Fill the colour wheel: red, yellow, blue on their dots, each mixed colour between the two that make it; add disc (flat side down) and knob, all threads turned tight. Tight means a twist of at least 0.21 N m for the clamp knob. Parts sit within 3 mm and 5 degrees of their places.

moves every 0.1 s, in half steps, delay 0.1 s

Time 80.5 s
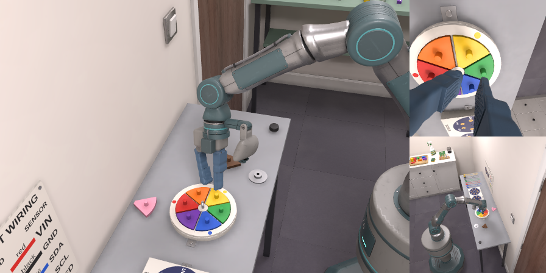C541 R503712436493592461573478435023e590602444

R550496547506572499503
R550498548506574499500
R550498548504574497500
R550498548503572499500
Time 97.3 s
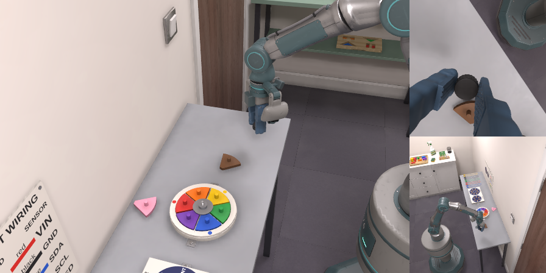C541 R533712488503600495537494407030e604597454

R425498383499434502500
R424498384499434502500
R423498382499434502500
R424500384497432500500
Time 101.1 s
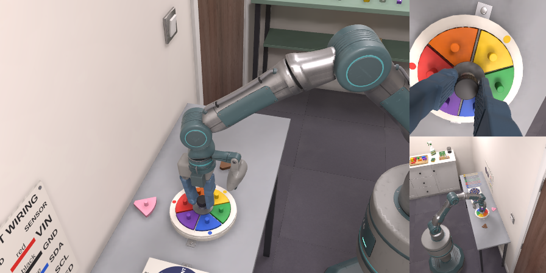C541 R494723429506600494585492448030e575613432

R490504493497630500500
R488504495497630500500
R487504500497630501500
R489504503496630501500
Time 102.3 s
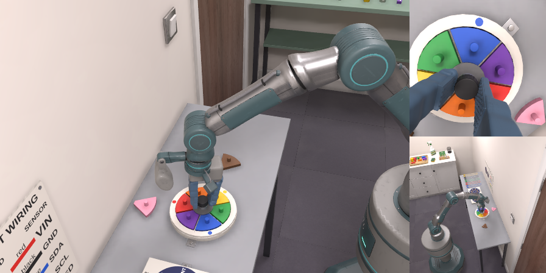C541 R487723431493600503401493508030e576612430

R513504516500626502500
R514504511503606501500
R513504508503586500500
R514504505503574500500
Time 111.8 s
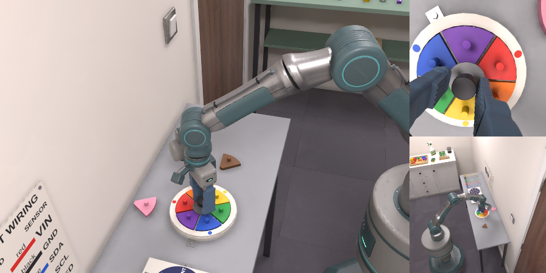C541 R488725435500600500437500577039e573615432

R492496483501372501500
R497496480500372500500
R502498480502372499500
R506498481502372500500
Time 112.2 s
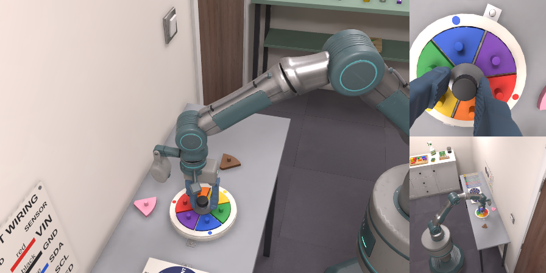C541 R486725432500600500401500511039e572616431

R510498483500372500500
R513496486500372500500
R516496489500372500500
R518496490500372500500
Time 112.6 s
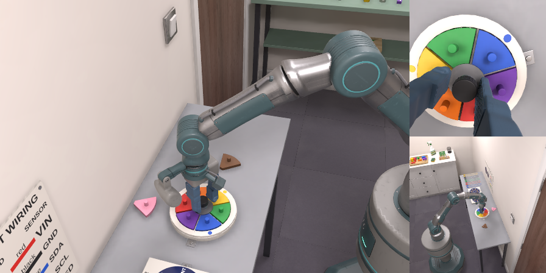C541 R488725428500600500437500422039e573615429

R520498494500372500500
R523498500500372500500
R523496505502372500500
R519498508502372500500
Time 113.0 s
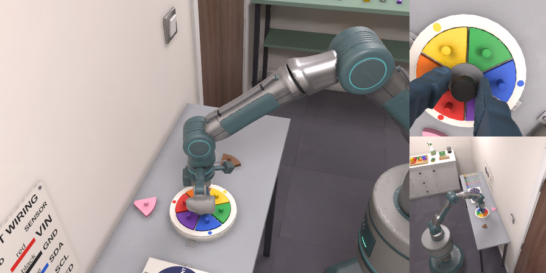C541 R491725427500600500511500401039e575613429

R517498512502372501500
R516498517501372498500
R513496518501372499500
R508498519502372499500
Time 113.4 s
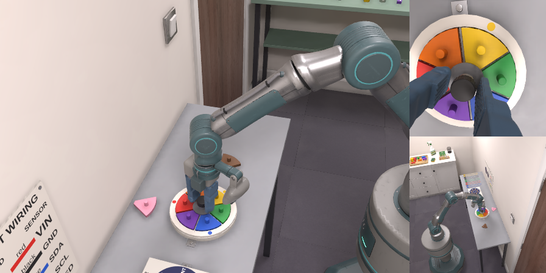C541 R495725429500600500590500455039e578611430

R503498520500372500500
R499498520502372500500
R494498520502374500500
R491496516502376501500
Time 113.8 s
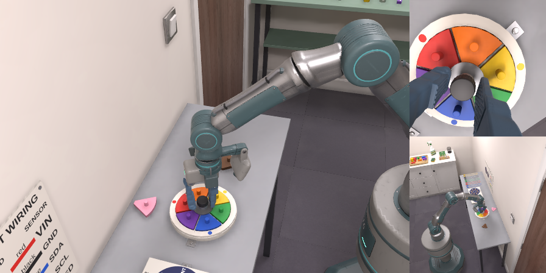C541 R495725433500600500591500542039e577611432

R489496514502378501500
R490496507501404501500
R493498500500440500461
R496498497500472500500
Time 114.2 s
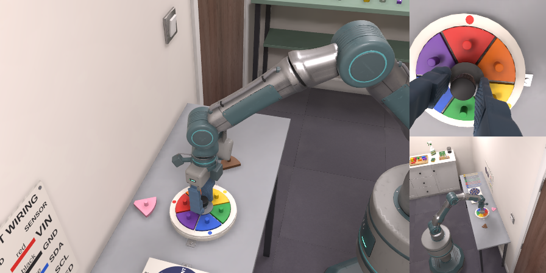C541 R493725435500600500539500592039e576612433

hold
hold
hold
hold
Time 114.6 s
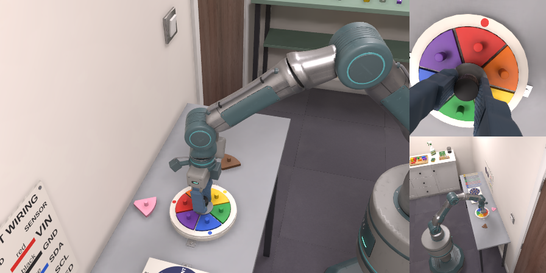C541 R492725434500600500531500595029e576613432

R503496503500504500500
R507496502500530500500
R510498499500564500500
R513498495500598500500
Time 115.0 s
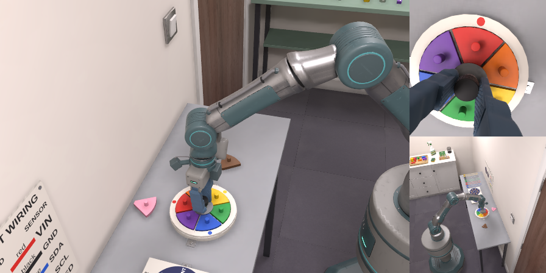C541 R493725434500600500549500587029e576612432

R514498492500618500500
R512498490499626498500
R510496487498628499500
R506496487498630499500
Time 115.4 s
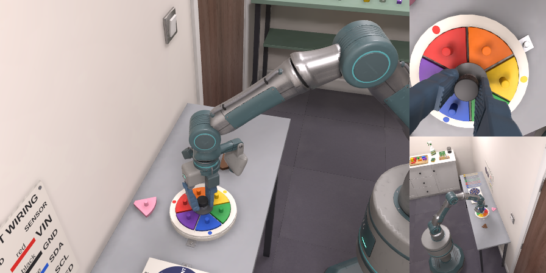C541 R494725432500600500595500532029e577611431

R503496486498630500500
R500496488496630500500
R497496488496630499500
R495496489497630499500
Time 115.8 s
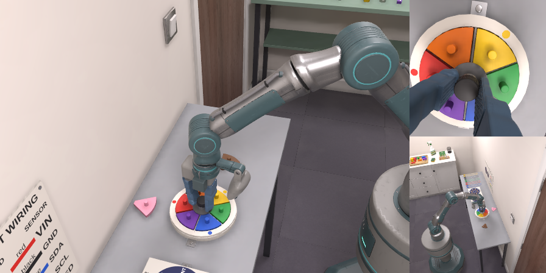C541 R493725429499600501578501437028e577612430

R494496492497630500500
R491496495496630499500
R490496498496628500500
R489496502496628501500
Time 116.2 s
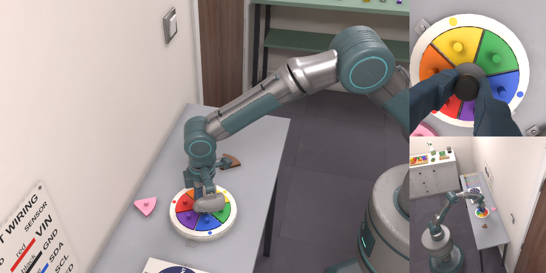C541 R491725427500600501511501401028e575613429

R490496504496630500500
R492496508496630501500
R492496511495630503500
R496496514495630504500
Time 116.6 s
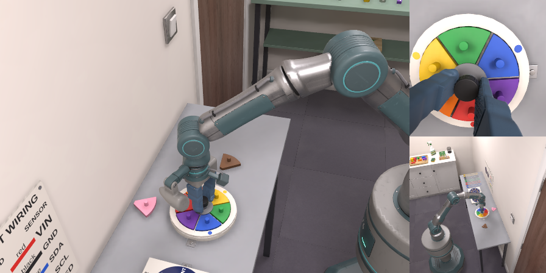C541 R488725429501600501422502437028e572616429

R497496516496630505500
R501496516498630504500
R504496517499630504500
R508496516498630504500
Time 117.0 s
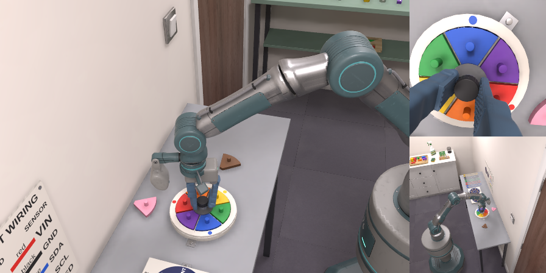C541 R487725432502600500402502521028e572616431

R511496514499628504500
R512496512500608504500
R510496510502582503500
R510496507503564503500
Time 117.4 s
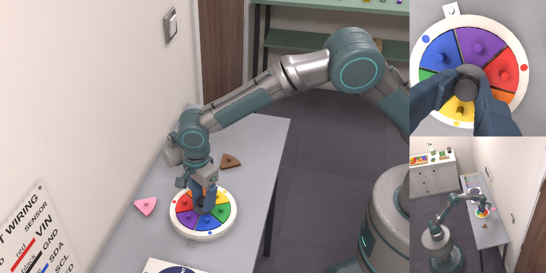C541 R489725434501600499438501579028e573615432

R508496506502558501500
R507496504502542501500
hold
hold
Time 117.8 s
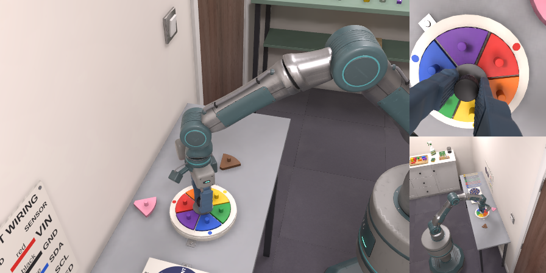C541 R490725434501600499469501595028e574614433

hold
R503496503504500501511
hold
hold
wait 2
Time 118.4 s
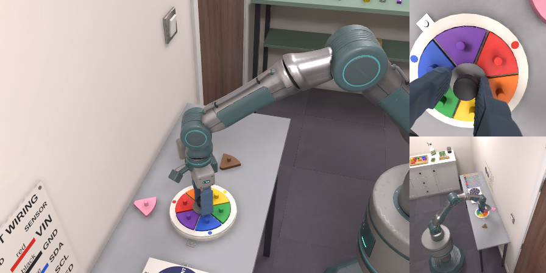C541 R490725435500600500469500595040e574614433

hold
R500498500500492500500
R496498501500472500500
R491498501500442500500
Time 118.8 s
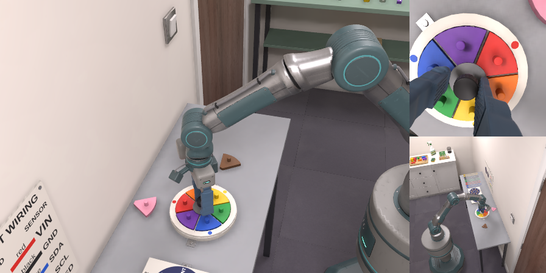C541 R490725435500600500465500594040e574614432

R489498495500408500500
R490498490500384500500
R491496482502374501500
R496496482501372502500
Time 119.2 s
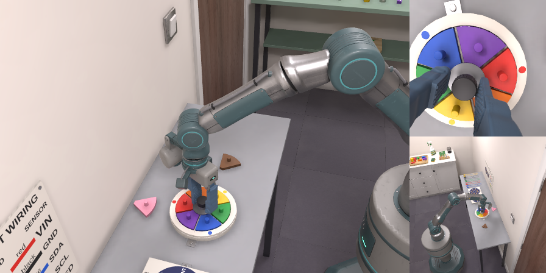C541 R487725433500600500415500553040e572616432

R499496480500372500500
R502498483500372500500
R506498482500372500500
R512498484500372500500
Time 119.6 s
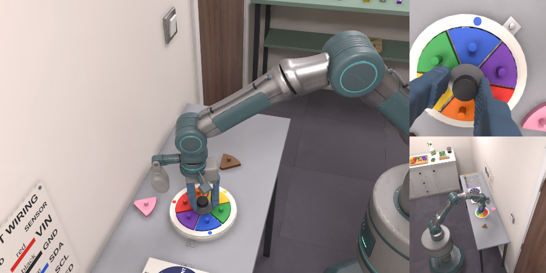C541 R487725430500600500406500467040e572616430

R516496485500372500500
R519498489500372500500
R521496494501372502500
R521498498500372500500
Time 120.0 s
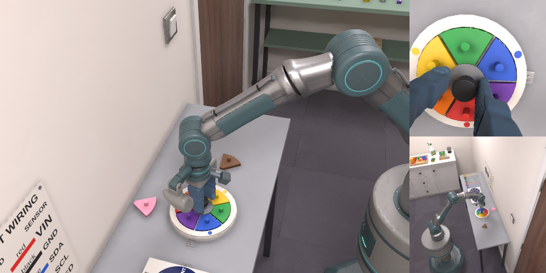C541 R489725427500600500466500406040e574614429

R521496501502372500500
R520498506502372500500
R518498510502372500500
R517498515501372498500
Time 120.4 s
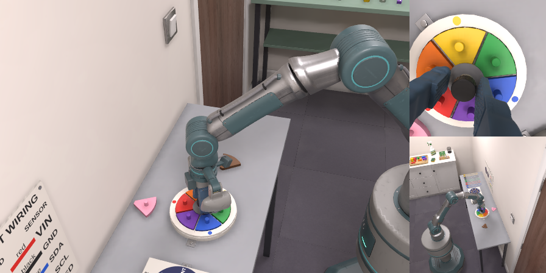C541 R493725427499600500552501415040e577612429

R514496518501372498500
R511498520502372499500
R505498520500372500500
R500498518500372500500
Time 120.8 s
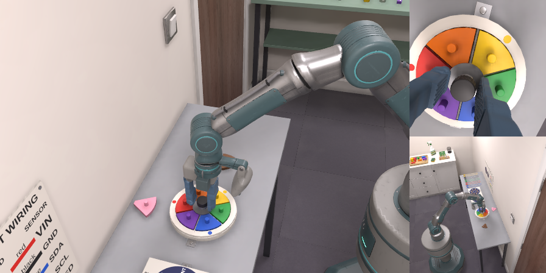C541 R495725430500600500597500476040e578611430

R496496520502372500500
R494498519502374500500
R491498516502376501500
R490498510502390501500
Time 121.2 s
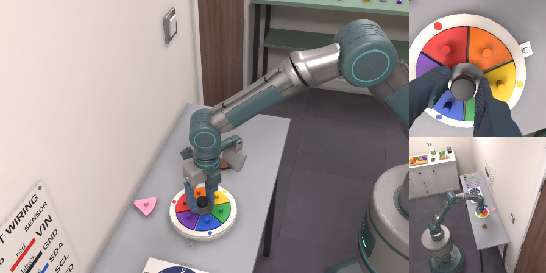C541 R494725434501600500573500569040e576612432

R490496504501422502500
R495496499501456502461
hold
R501498497500496500500
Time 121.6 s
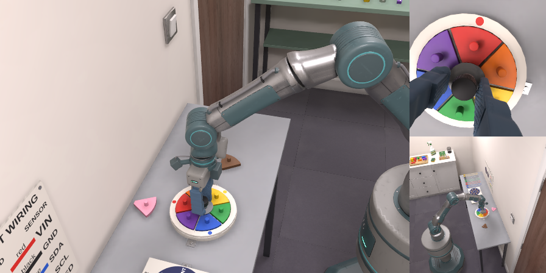C541 R492725435500600500532500595039e576612432

hold
hold
hold
R503498503500514500500
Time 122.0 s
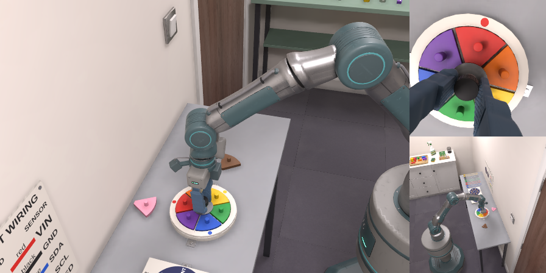C541 R492725434500600500532500595029e576613432

R508498499500546500500
R512498498498582501500
R513498494498610501500
R513498491499622498500
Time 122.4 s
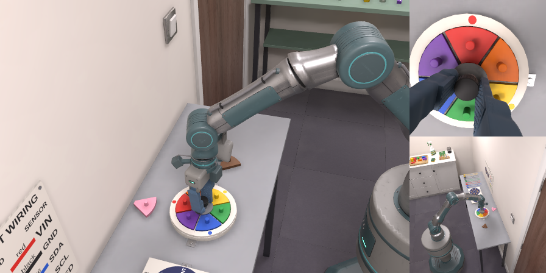C541 R493725434500600500565500576029e577612432

R511498488499628499500
R507498488498630499500
R504498487498630499500
R501498488498628500500
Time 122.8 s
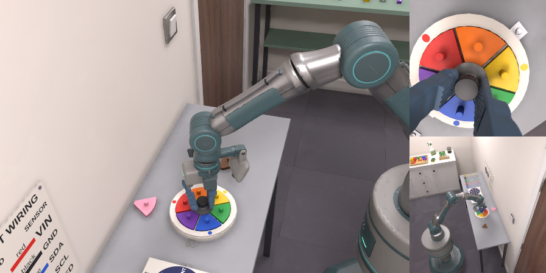C541 R494725431500600501600500510029e577611431

R498498488496628501500
R497498491496630501500
R495498492497630499500
R491498494497630500500
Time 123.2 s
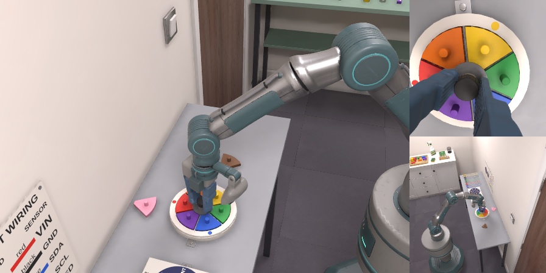C541 R493725428499600501562501422029e576612429

R492498497496630500500
R491498501496630499500
R492498503496630500500
R493498505496618500500
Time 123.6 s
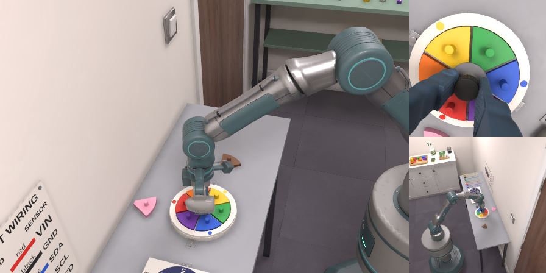C541 R490725428500600501478501402029e574614429

R496498506496588501500
R500498504497560502500
R501498504497546502500
R501496504496544501500
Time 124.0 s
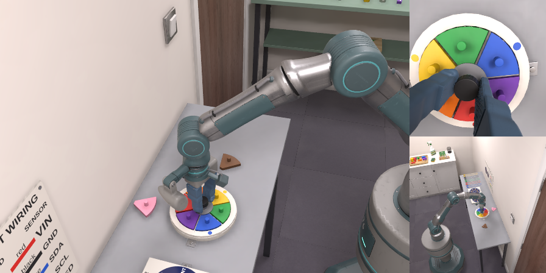C541 R488725429501600502432502427029e573615429

R502496504496544502500
R501498506496556502500
R501498510498586503500
R501498514498614504500
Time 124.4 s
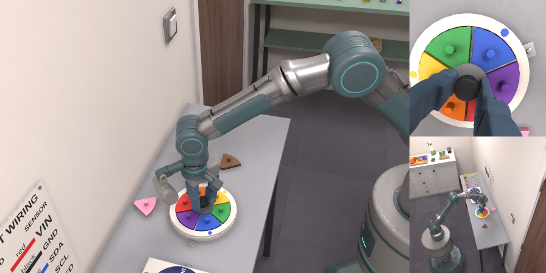C541 R487725430501600501409502459029e572616430

R503498516497626503500
R506498515498628504500
R510498515498630504500
R511498513501620504500
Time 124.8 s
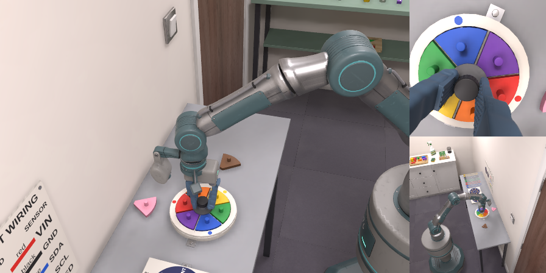C541 R488725433501600499409501542029e572616432

R511498510501594502500
R510498507501572501500
R509498505502562501500
R509498505502550501500
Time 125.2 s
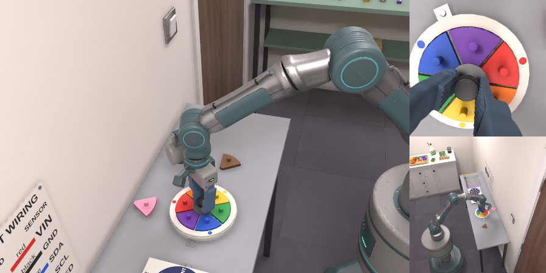C541 R489725434501600499447501585029e573615433

R505498503502528501500
R503498503502510501500
hold
hold
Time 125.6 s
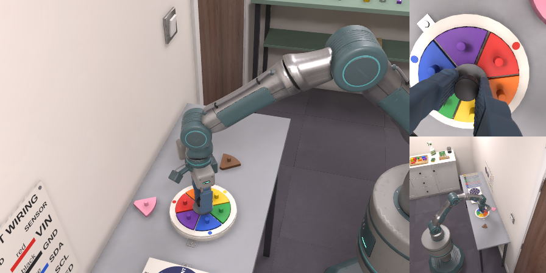C541 R490725435500600499469501595029e574614433

R502498501500500500500
hold
hold
hold
R502498501500500500510
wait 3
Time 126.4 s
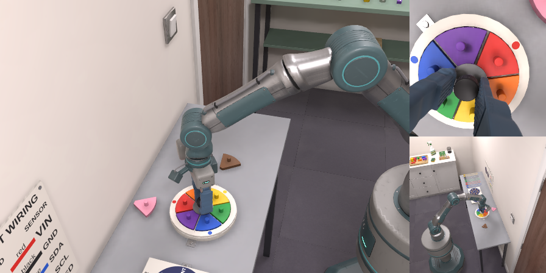C541 R490725435501600499469501595039e574615433

R502496501502494501500
R497496503502474501500
R493496502501448503500
R490498498502414501500
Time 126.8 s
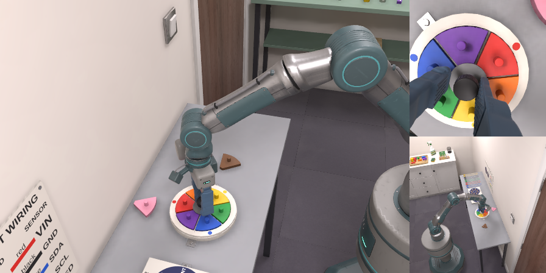C541 R489725435500600500459500591039e573615433

R489498490502388501500
R489498484500374500500
R493496482500372500500
R500496482500372500500
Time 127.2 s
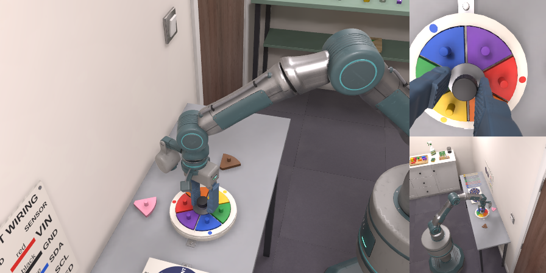C541 R487725433500600500407500537039e572616431

R503496481501372502500
R507498482500372500500
R509498481500372500500
R514498487500372500500
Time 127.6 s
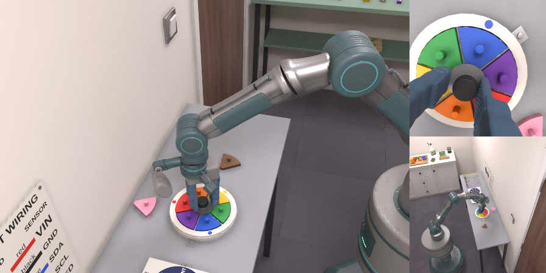C541 R487725429500600500413500451039e572616430

R517496490500372500500
R520496493501372502500
R522498495500372500500
R523498500502372499500
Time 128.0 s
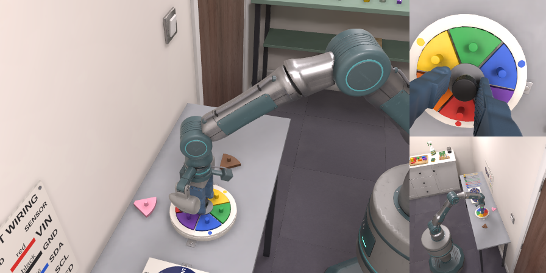C541 R490725427500600500484500401039e575613429

R520498507502372500500
R519498509502372500500
R518498514501372498500
R513496516501372498500
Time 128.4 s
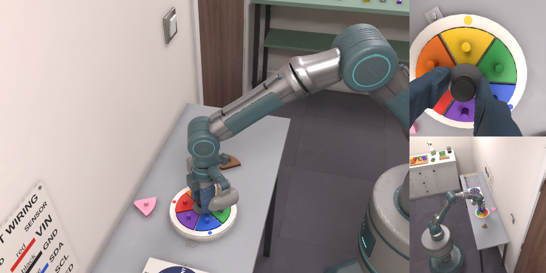C541 R494725428500600500567500426039e577611429

R510496520500372500500
R507498521500372500500
R504498520502374499500
R497498518502374500500
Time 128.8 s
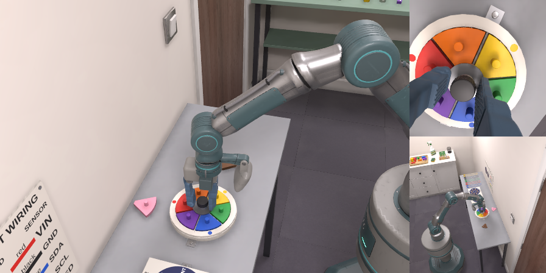C541 R496725432500600499600500505039e577611431

R493496517502374500500
R489496517502374501500
R489498512502384501500
R491498505501416501500
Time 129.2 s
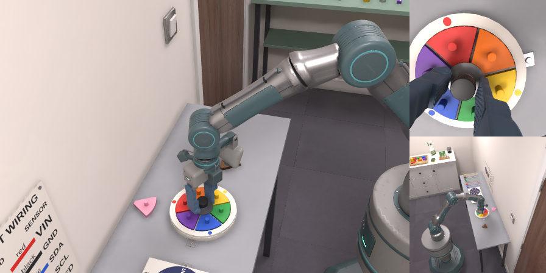C541 R494725435500600500560500580039e576612433

R494498499500450500500
R497496497500478500500
R499498498
hold
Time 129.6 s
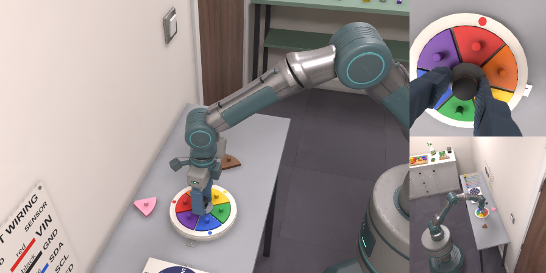C541 R492725435501600500531500595039e575613432

hold
R503496501501500502461
hold
R502498499500506500500
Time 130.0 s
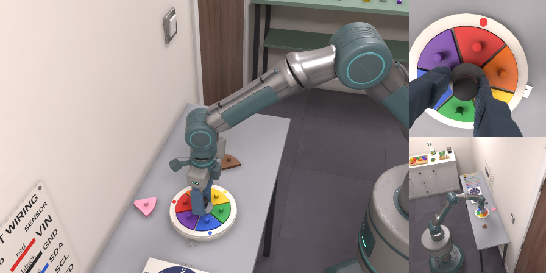C541 R492725435500600500532500595037e576613432

R506498498498536501500
R510498499498572501500
R513498494498604501500
R514498492499620498500
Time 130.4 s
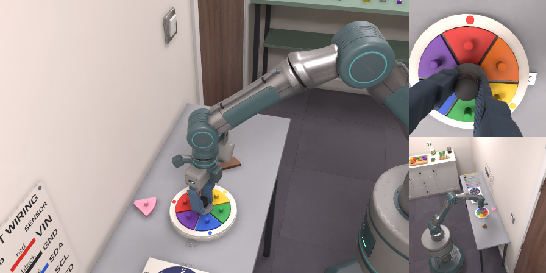C541 R493725434499600500560500580030e576612432

R512498489499628499500
R509498487497628501500
R505498487496630500500
R502498486496630499500
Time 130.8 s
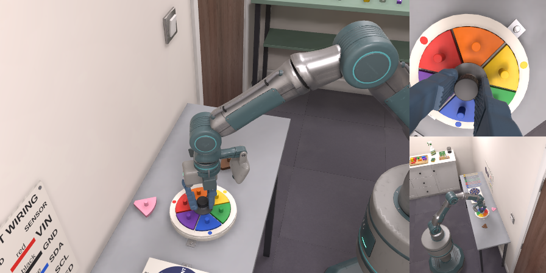C541 R494725431500600501600500494029e577611430

R499498488496630500500
R497498488498628501500
R493498492497628499500
R492498494497630500500
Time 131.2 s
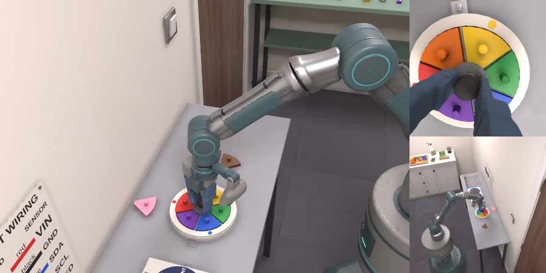C541 R493725428500600501567501426029e577612429

R490498497497630500500
R489498500496630500500
R489498502496630501500
R490498506496630502500
